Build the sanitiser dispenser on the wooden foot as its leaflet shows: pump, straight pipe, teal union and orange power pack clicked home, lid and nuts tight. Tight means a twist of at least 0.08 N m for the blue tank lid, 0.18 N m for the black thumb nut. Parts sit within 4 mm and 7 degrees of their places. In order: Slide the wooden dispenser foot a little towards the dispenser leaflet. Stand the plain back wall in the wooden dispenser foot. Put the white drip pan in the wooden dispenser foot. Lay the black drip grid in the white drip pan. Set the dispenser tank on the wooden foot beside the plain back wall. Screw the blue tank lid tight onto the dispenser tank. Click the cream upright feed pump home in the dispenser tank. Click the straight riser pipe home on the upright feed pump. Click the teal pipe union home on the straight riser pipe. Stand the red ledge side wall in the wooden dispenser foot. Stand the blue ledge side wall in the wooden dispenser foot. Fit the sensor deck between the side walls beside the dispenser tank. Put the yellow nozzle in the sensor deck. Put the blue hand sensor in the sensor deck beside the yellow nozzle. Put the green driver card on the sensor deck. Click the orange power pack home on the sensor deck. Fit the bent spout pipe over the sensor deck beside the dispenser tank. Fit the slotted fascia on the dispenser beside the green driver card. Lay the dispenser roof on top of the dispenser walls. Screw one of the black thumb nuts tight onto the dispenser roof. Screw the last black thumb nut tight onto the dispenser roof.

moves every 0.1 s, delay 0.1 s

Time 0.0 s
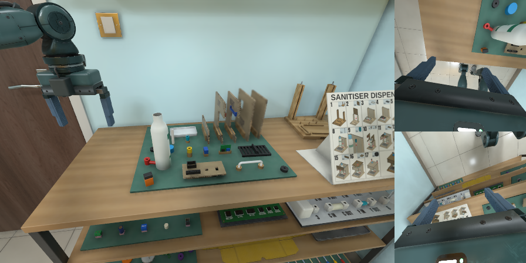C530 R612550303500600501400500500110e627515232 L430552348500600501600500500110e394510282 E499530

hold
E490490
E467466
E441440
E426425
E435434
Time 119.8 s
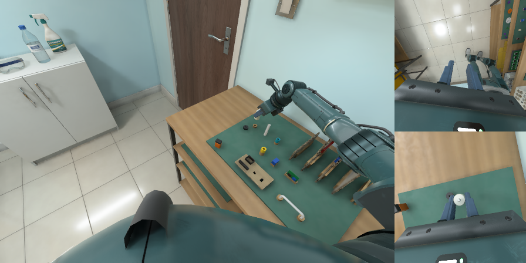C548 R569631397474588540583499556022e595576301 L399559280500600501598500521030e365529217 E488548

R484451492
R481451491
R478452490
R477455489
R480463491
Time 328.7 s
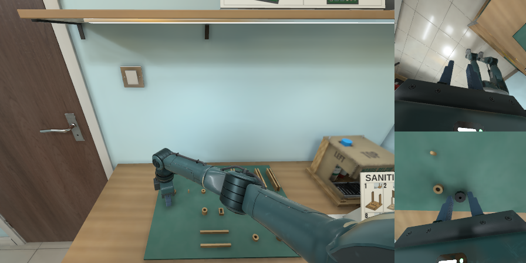C530 R470653368499600499526500403035e525583318 L391565256500600501592500540030e370535188 E476530

hold
hold
R500499500500500500465
hold
hold
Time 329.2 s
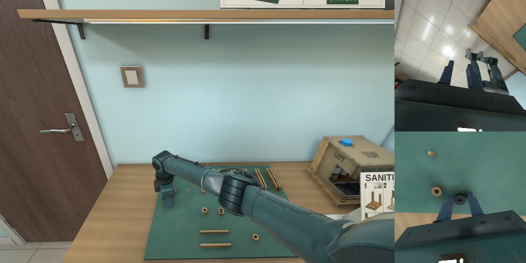C530 R470654368500600500526500403026e524583318 L391565256500600501592500540030e370535188 E476530

hold
hold
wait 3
R499488500
R499475500
R500461501
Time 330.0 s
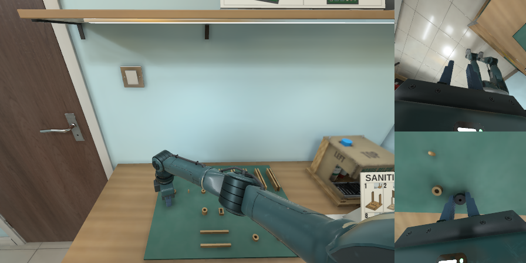C530 R470649368500600500526500403025e526582319 L391565256500600501592500540030e370535188 E476530

R501452500
R500448500e512482512
R500448500
R500448500
R500449500
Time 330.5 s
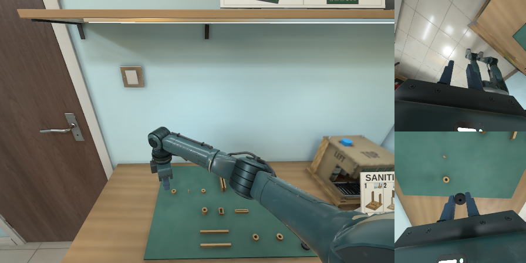C530 R470624368500600501526501403025e532573325 L391565256500600501592500540030e370535188 E476530

R500458499
R500469499
R500485500
hold
hold
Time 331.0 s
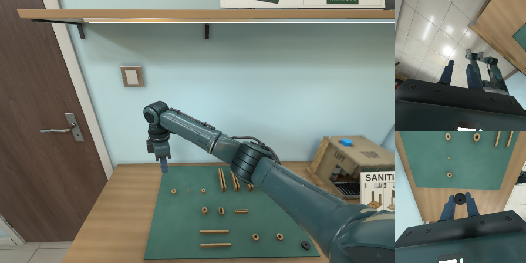C530 R470607368500600500526500403025e532567327 L391565256500600501592500540030e370535188 E476530

hold
R500500500
R500498500e501496500 L500498500e500497500
R500491500e501490500 L500491500e500491500
R500483500e501483500 L500483500e500483500
R500477500e501479500 L500478500e500479500
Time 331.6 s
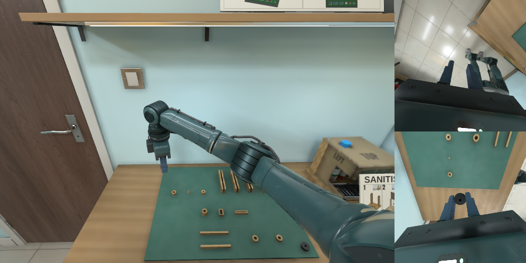C530 R470607368500600500526500403025e532568327 L391565256500600501592500540030e370537188 E476530

R500475500e500478501 L500476500e500478501
R500480500e500481500 L500479500e500481501
R500485500e501483499 L500485500e500483499
R500493500e501489499 L500493500e500489498
hold
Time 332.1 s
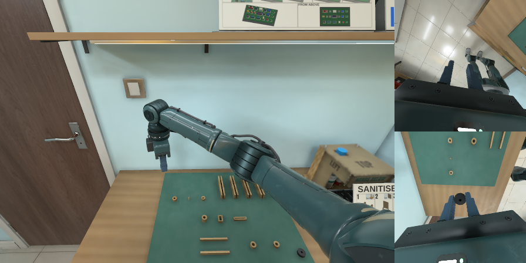C530 R470608368500600500526500403025e532567327 L391565257500600501592500540030e370535188 E476530

hold
hold
hold
hold
B499499500
B498497501
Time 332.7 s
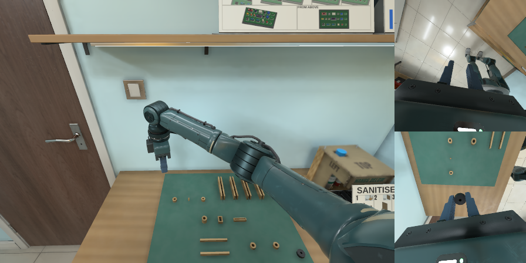C530 R470608368500600500526500403025e532567327 L391565256500600501592500540030e370535188 E476530

B497494502
B495491502
B494489503
B492486503
B491484504
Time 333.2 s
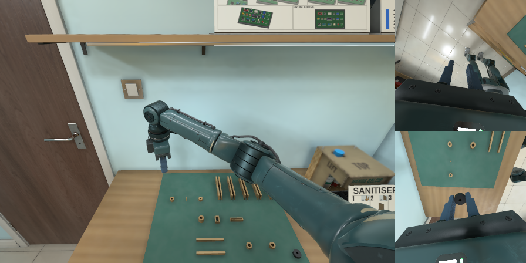C530 R470608368500600500526500403025e531567327 L391565257500600501592500540030e369535188 E476530

B490481505
B489479506
B487477506
B486475506
B485473506
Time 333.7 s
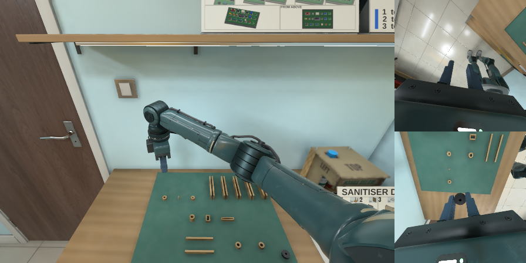C530 R470608368500600500526500403025e532567327 L391565257500600501592500540030e370535188 E476530

B484471507
B483469508
B482468509
B481466509
B480465509
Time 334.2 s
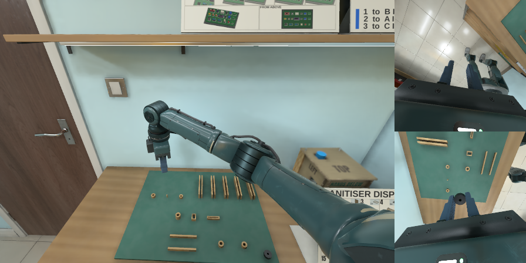C530 R470608368500600500526500403025e532567327 L391565257500600501592500540030e370535188 E476530

B480463509
B479462509
B479462509
B478461510
B478460510
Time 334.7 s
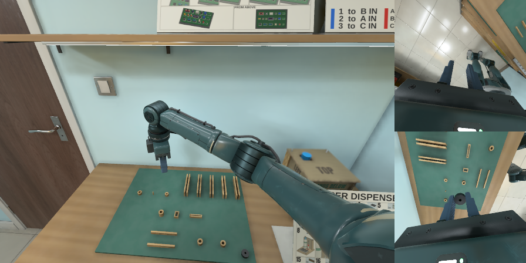C530 R470608368500600500526500403025e532567327 L391565257500600501592500540030e370535188 E476530

B478460510
B478460510
B478459511
B478459511
B478460510
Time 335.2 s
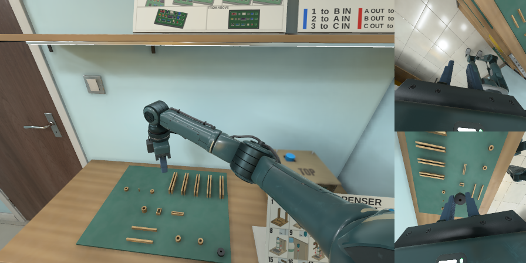C530 R470608368500600500526500403025e532567327 L391565257500600501592500540030e370535188 E476530

L500500500 B478461510
B478461510
B478461510
B479463509
B480463509
